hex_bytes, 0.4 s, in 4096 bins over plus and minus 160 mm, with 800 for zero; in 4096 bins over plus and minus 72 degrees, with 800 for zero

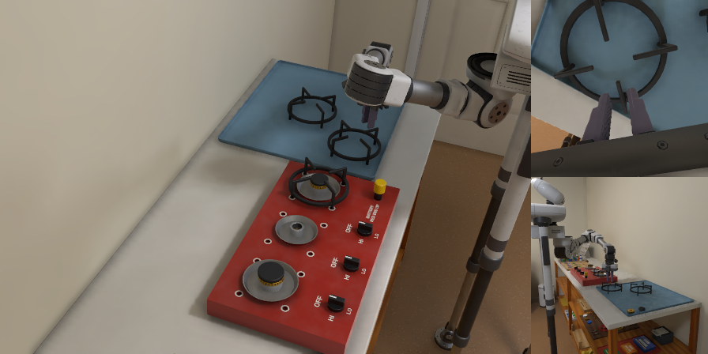R 347 1063 1623, 0 100 0, -43 0 90, 22. Base. Camera 1164, 2 62 78, 100 -4 0

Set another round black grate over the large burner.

8008148F4800800800CD6800800800
